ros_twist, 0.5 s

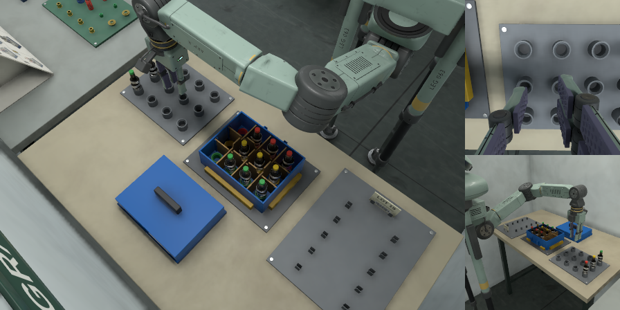R 561 -404 135, 0 1 -100, -13 -99 -1, 31. Base. Camera 973 79 890, -38 -29 -88, -57 82 -2

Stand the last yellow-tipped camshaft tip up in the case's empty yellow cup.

twist: {linear: {x: -0.079, y: -0.222, z: -0.016}, angular: {x: 0.00, y: 0.00, z: 0.00}}
gripper: {position: 0.031}
cmd_vel: {linear: {x: 0.000, y: 0.000}, angular: {z: 0.000}}
